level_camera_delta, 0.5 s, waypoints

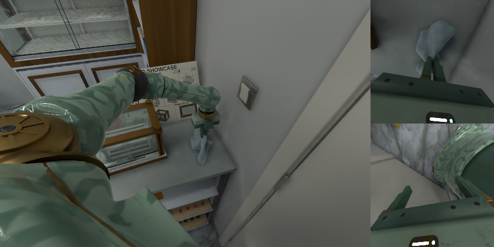R 158 876 -284, 1 100 1, -91 1 42, 110. L 84 576 509, -1 100 0, 96 1 27, 7. Base. Camera 1517, 0 71 71, 100 0 0

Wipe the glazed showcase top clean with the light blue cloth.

R500500500 L500556501501500500497 B500500500
